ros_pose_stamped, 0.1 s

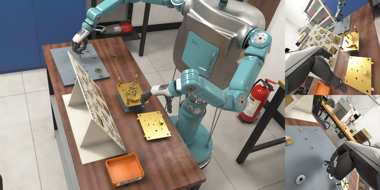R 519 -519 906, 5 0 -100, 100 0 5, 0, tips 18 36 107, 20 52 108, 7 44 70. L 559 122 1032, 0 0 -100, -42 91 0, 96, tips 15 12 123, 21 -106 124, 4 -106 125. Base. Camera 1267 646 1892, -55 -48 -68, -73 67 12
right_pose: {position: {x: 0.5194, y: -0.5195, z: 0.9055}, orientation: {x: 0.706, y: 0.708, z: 0.019, w: 0.019}}
right_gripper: {position: 0.0000}
right_thumb: {thumb_x: 0.0179, thumb_y: 0.0362, thumb_z: 0.1065}
right_index: {index_x: 0.0195, index_y: 0.0521, index_z: 0.1082}
right_middle: {middle_x: 0.0067, middle_y: 0.0439, middle_z: 0.0697}
left_pose: {position: {x: 0.5586, y: 0.1222, z: 1.0322}, orientation: {x: -0.213, y: 0.977, z: 0.000, w: 0.002}}
left_gripper: {position: 0.0960}
left_thumb: {thumb_x: 0.0152, thumb_y: 0.0120, thumb_z: 0.1231}
left_index: {index_x: 0.0212, index_y: -0.1057, index_z: 0.1242}
left_middle: {middle_x: 0.0041, middle_y: -0.1062, middle_z: 0.1253}
base: {forward: 0.0000, left: 0.0000, turn_left: 0.000}

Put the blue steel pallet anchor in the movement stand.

right_pose: {position: {x: 0.5194, y: -0.5195, z: 0.9117}, orientation: {x: 0.706, y: 0.708, z: 0.019, w: 0.019}}
right_gripper: {position: 0.0005}
right_thumb: {thumb_x: 0.0185, thumb_y: 0.0406, thumb_z: 0.1044}
right_index: {index_x: 0.0200, index_y: 0.0484, index_z: 0.1058}
right_middle: {middle_x: 0.0067, middle_y: 0.0439, middle_z: 0.0667}
base: {forward: -0.0001, left: -0.0001, turn_left: 0.000}
